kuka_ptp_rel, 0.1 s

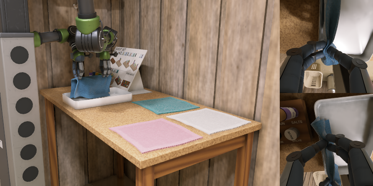R joints -39 8 91 26 -69 137, 432 115 930, 0 -2 -100, -19 -98 2, 0, tips 0 -7 142, 12 7 144, -12 7 144. L joints -3 -26 123 39 -100 89, 283 143 929, 0 1 -100, -19 -98 -1, 1, tips 0 9 142, 12 -9 145, -12 -9 145. Torso joints 763. Base. Camera -479 -1083 1167, 69 69 -22, 71 -71 1

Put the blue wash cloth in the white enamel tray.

R: PTP_REL {A1 0.37, A2 -0.41, A3 -0.47, A4 0.35, A5 0.62, A6 -0.78}
L: PTP_REL {A1 -0.98, A2 0.02, A3 -0.88, A4 -0.04, A5 1.28, A6 0.22}
L: GRIP(0.0)
